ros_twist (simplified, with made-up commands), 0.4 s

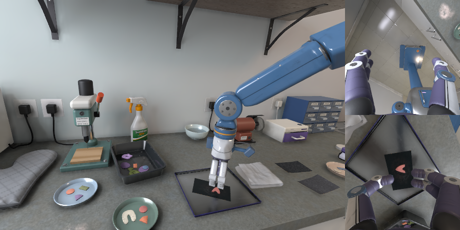R 485 -369 45, 0 0 -100, -21 98 0, 33, tips 0 -26 130, 12 25 130, -12 25 130. L 547 225 310, 0 0 -100, 0 -100 0, 126, tips 0 75 145, 12 -74 147, -12 -74 147. Camera 364 84 380, 53 -80 -29, -82 -56 5

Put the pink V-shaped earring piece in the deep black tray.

right_twist: {linear: {x: 0.005, y: -0.008, z: -0.053}, angular: {x: -0.02, y: -0.01, z: -0.05}}
right_gripper: {position: 0.033}
right_thumb: {thumb_x: 0.000, thumb_y: 0.000, thumb_z: 0.000}
right_index: {index_x: 0.000, index_y: 0.000, index_z: 0.000}
right_middle: {middle_x: 0.000, middle_y: 0.000, middle_z: 0.000}
left_twist: {linear: {x: 0.000, y: 0.000, z: 0.000}, angular: {x: 0.00, y: 0.00, z: 0.00}}
left_gripper: {position: 0.126}
left_thumb: {thumb_x: 0.000, thumb_y: 0.000, thumb_z: 0.000}
left_index: {index_x: 0.000, index_y: 0.000, index_z: 0.000}
left_middle: {middle_x: 0.000, middle_y: 0.000, middle_z: 0.000}
